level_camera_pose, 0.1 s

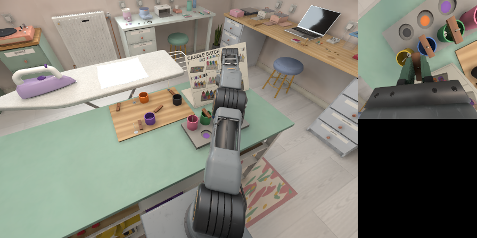R 241 539 652, 3 92 -38, -99 -1 -10, 17. Base. Head -26 48. Camera 687, 0 74 67, 100 0 0
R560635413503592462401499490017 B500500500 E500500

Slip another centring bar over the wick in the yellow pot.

R570633412515592465408500462008
